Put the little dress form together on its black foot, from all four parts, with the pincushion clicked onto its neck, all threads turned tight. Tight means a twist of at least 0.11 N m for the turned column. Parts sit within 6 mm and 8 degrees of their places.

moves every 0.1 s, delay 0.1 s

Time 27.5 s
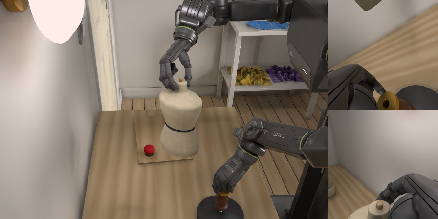C536 R514611435525582448410500457022t513522604i520555605m506558605r491536547l482535543e548600536 L546687416500600500586499552018t512482604i513442605m505462553r491464547l482465542e598605371

hold
hold
hold
hold
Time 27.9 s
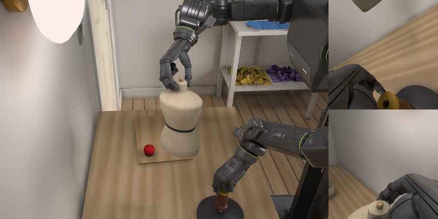C536 R514611435524582448410500457022t513522604i520555605m506558605r491536547l482535543e548600536 L546687416500600500586499552018t512482604i513442605m505462553r491464547l482465542e598605371

L501501500
L501503499
L501505499
L501505500
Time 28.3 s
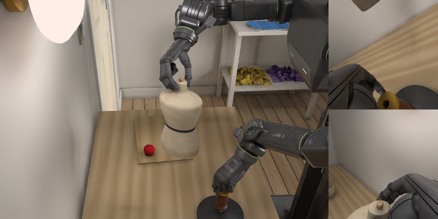C536 R514611435524582448410500457022t513522604i520555605m506558605r491536547l482535543e548600536 L546688416500600500586499552018t512482604i513442605m505462553r491464547l482465542e598605371

L501505501e500507501
L501505501e500507501
L501506501e499508502
L501506501
